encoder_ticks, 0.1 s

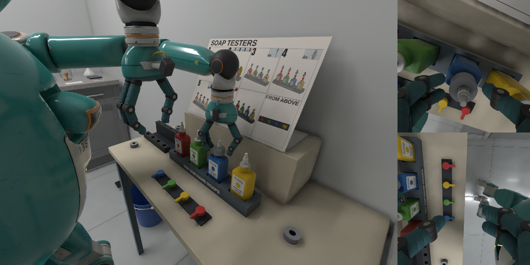R joints 122 67 -86 132 -63 79 70, 295 -121 275, -1 0 -100, -96 -29 1, 49, tips 0 -33 145, 12 32 147, -12 32 146. L joints 103 11 -81 58 -84 84 8, 487 -107 143, 0 0 -100, 51 -86 0, 49, tips 0 33 146, 12 -32 146, -12 -33 146. Torso joints 480. Base. Camera 205 -490 427, 43 78 -44, 87 -48 0
3433,2809,1068,3548,1332,2944,2840,49,0,-33,145,12,32,147,-12,32,146,3223,2178,1128,2709,1094,3008,2138,49,0,33,146,12,-32,146,-12,-33,146,480,0,0,2048

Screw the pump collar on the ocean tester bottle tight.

3433,2809,1068,3548,1332,2944,2840,49,0,-33,146,12,32,147,-12,32,146,3226,2179,1122,2704,1107,3003,2467,49,0,34,145,12,-32,146,-12,-33,146,480,0,0,2048
